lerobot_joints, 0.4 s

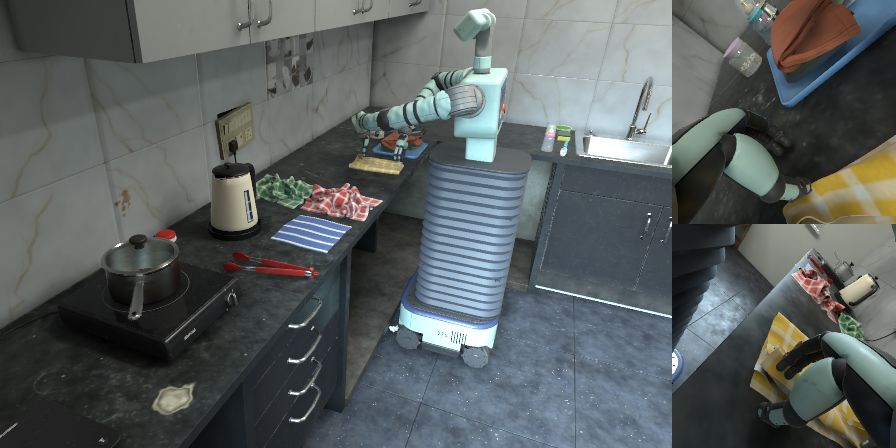R joints 64 62 -92 120 77 -27 -2, 340 -99 850, 0 7 -100, 14 99 7, 39, tips 12 13 104, 18 65 105, 3 66 105. L joints 74 8 -74 48 106 -51 -21, 523 -118 848, 0 1 -100, -20 98 1, 39, tips 13 -14 105, 18 -66 105, 3 -65 105. Torso joints 289. Base. Camera -186 2037 1597, 33 -83 -45, -93 -38 2
{"right_j1.pos": 63.9, "right_j2.pos": 61.6, "right_j3.pos": -91.7, "right_j4.pos": 119.5, "right_j5.pos": 77.2, "right_j6.pos": -27.4, "right_j7.pos": -2.0, "right_grip.pos": 49, "right_thumb_x.pos": 12.3, "right_thumb_y.pos": 13.3, "right_thumb_z.pos": 104.3, "right_index_x.pos": 18.0, "right_index_y.pos": 65.2, "right_index_z.pos": 105.1, "right_middle_x.pos": 3.4, "right_middle_y.pos": 65.5, "right_middle_z.pos": 105.1, "left_j1.pos": 73.9, "left_j2.pos": 8.3, "left_j3.pos": -73.7, "left_j4.pos": 48.2, "left_j5.pos": 105.8, "left_j6.pos": -51.1, "left_j7.pos": -21.3, "left_grip.pos": 49, "left_thumb_x.pos": 12.7, "left_thumb_y.pos": -13.6, "left_thumb_z.pos": 104.5, "left_index_x.pos": 17.7, "left_index_y.pos": -65.8, "left_index_z.pos": 105.3, "left_middle_x.pos": 3.5, "left_middle_y.pos": -65.5, "left_middle_z.pos": 105.3, "t1.pos": 288.6, "forward.pos": 0.0, "left.pos": 0.0, "turn_left.pos": 0.0}

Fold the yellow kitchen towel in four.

{"right_j1.pos": 65.2, "right_j2.pos": 64.6, "right_j3.pos": -88.4, "right_j4.pos": 125.1, "right_j5.pos": 72.5, "right_j6.pos": -34.7, "right_j7.pos": 12.5, "right_grip.pos": 49, "right_thumb_x.pos": 12.4, "right_thumb_y.pos": 13.4, "right_thumb_z.pos": 104.3, "right_index_x.pos": 17.9, "right_index_y.pos": 65.1, "right_index_z.pos": 105.1, "right_middle_x.pos": 3.4, "right_middle_y.pos": 65.1, "right_middle_z.pos": 105.0, "left_j1.pos": 77.0, "left_j2.pos": 12.6, "left_j3.pos": -77.0, "left_j4.pos": 57.3, "left_j5.pos": 100.2, "left_j6.pos": -48.7, "left_j7.pos": -6.4, "left_grip.pos": 49, "left_thumb_x.pos": 12.9, "left_thumb_y.pos": -13.1, "left_thumb_z.pos": 104.5, "left_index_x.pos": 17.7, "left_index_y.pos": -65.9, "left_index_z.pos": 105.2, "left_middle_x.pos": 3.5, "left_middle_y.pos": -64.9, "left_middle_z.pos": 105.2, "t1.pos": 288.7, "forward.pos": 0.0, "left.pos": 0.0, "turn_left.pos": 0.0}
